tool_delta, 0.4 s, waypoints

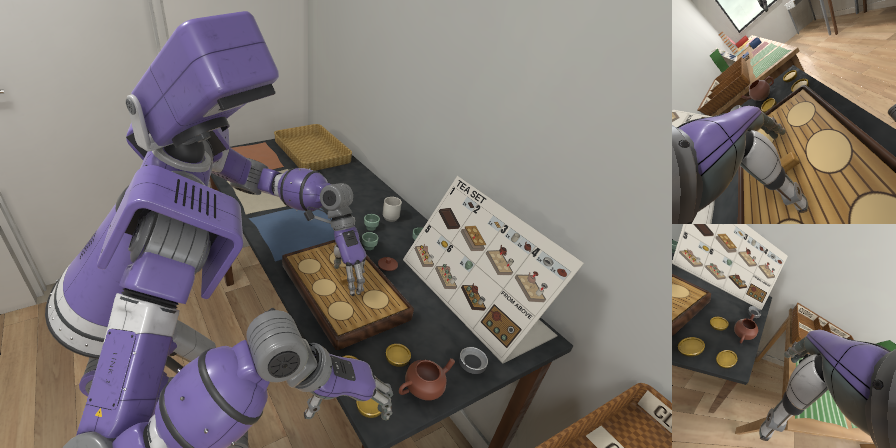R 37 657 405, 0 100 0, 98 0 21, 96, tips 15 -12 123, 21 106 124, 4 106 125, -13 107 122. L 54 813 880, 0 100 0, -44 0 90, 96, tips 15 9 124, 24 -102 125, 6 -105 125, -10 -40 67. Base. Camera 1636, 2 59 81, 100 -3 0

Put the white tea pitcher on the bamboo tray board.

R500500500 L490509449499500487489t500494501i500505500m500508500r500500500 B500500500
